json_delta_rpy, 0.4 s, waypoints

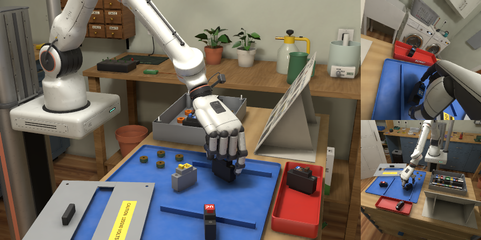R 695 -164 58, -2 0 -100, 84 -54 -2, 61, tips 21 10 177, 21 123 178, 9 62 105, -14 57 94, -30 56 84. Base. Camera 950 -1203 599, -32 87 -36, 94 34 -2

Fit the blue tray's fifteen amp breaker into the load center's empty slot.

{"arm": {"position": {"x": 0.0, "y": 0.0, "z": -8.0}, "rotation": {"roll": -0.1, "pitch": -0.3, "yaw": -0.1}, "grip": 0.35, "thumb": {"thumb_x": 0.6, "thumb_y": 13.6, "thumb_z": -0.5}, "index": {"index_x": 1.5, "index_y": -14.2, "index_z": -0.5}, "middle": {"middle_x": 0.0, "middle_y": 0.1, "middle_z": -0.5}, "ring": {"ring_x": 0.0, "ring_y": 0.0, "ring_z": -1.5}, "little": {"little_x": 0.2, "little_y": 0.0, "little_z": -1.5}}, "base": {"forward": -0.3, "left": 0.5, "turn_left": 0.0}}
